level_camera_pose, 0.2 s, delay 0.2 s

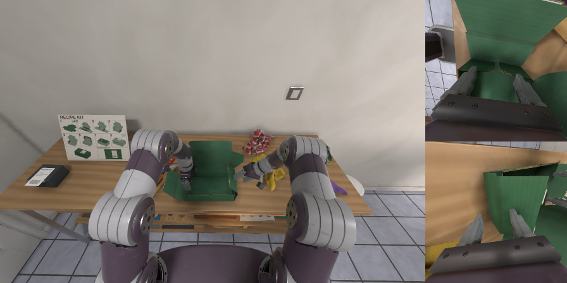R 147 710 456, -56 82 12, -83 -55 -11, 58. L -128 720 451, 0 100 0, 1 0 100, 82. Base. Camera 1655, 0 69 72, 100 0 0
R537677364444582512417445489058 L468680363500600500501500600082 B500500500

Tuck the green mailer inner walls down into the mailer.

R526683364458590514409459491048 L468681362500600500501500600082
